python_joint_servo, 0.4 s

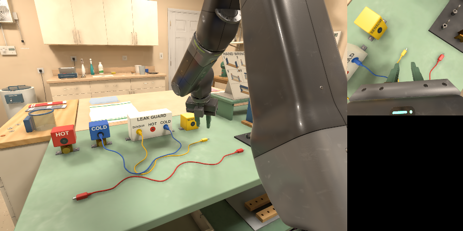R joints -7 38 89 -26 37 61, 639 -51 986, 34 -23 -91, -58 -82 -1, 32. Torso joints 471. Camera -8 189 1260, 93 -17 -33, -18 -98 0
arm.servo_j([-0.117, 0.656, 1.555, -0.458, 0.652, 1.060])
arm.gripper.move(0.032)
torso.move(0.471)

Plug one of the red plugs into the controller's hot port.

arm.servo_j([-0.063, 0.638, 1.623, -0.547, 0.713, 1.376])
